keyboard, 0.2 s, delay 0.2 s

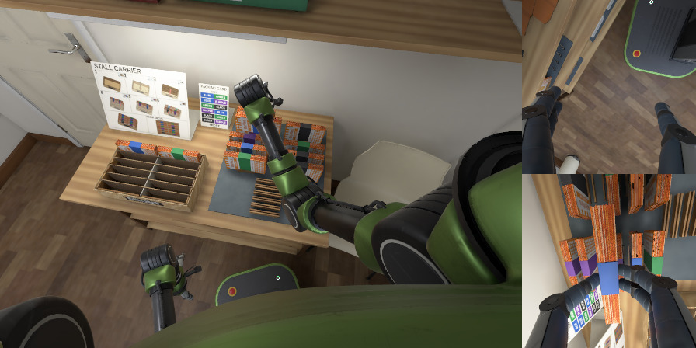R -9 660 591, 2 99 15, -19 15 -97, 20, tips 0 -19 145, 12 19 146, -12 18 146. L -277 918 59, -6 99 16, 35 17 -92, 126, tips 0 75 145, 12 -74 147, -12 -74 147. Base. Head -15 62. Camera 904, 0 89 47, 100 0 0

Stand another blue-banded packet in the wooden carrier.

R> a45 s18 k1 j1 x14
